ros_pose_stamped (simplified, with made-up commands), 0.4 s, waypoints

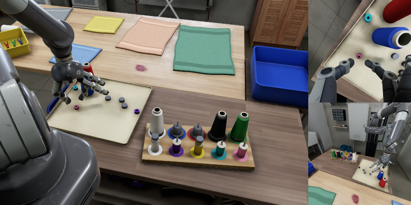R 533 301 887, 0 0 -100, 71 -70 0, 30, tips 0 -28 176, 30 125 157, 0 25 178, -30 123 159. Base. Camera -98 -311 1620, 68 28 -68, 39 -92 0
pose: {position: {x: 0.5332, y: 0.3014, z: 0.8868}, orientation: {x: 0.922, y: 0.386, z: -0.003, w: 0.000}}
gripper: {position: 0.0297}
thumb: {thumb_x: 0.0000, thumb_y: -0.0277, thumb_z: 0.1764}
index: {index_x: 0.0303, index_y: 0.1245, index_z: 0.1569}
middle: {middle_x: 0.0000, middle_y: 0.0252, middle_z: 0.1782}
ring: {ring_x: -0.0303, ring_y: 0.1228, ring_z: 0.1588}
base: {forward: 0.0000, left: 0.0000, turn_left: 0.000}

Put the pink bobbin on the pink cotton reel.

pose: {position: {x: 0.5333, y: 0.3034, z: 0.8555}, orientation: {x: 0.921, y: 0.390, z: -0.002, w: -0.004}}
gripper: {position: 0.0299}
thumb: {thumb_x: 0.0000, thumb_y: -0.0276, thumb_z: 0.1765}
index: {index_x: 0.0303, index_y: 0.1248, index_z: 0.1567}
middle: {middle_x: 0.0000, middle_y: 0.0248, middle_z: 0.1782}
ring: {ring_x: -0.0303, ring_y: 0.1253, ring_z: 0.1564}
base: {forward: 0.0002, left: 0.0000, turn_left: 0.000}
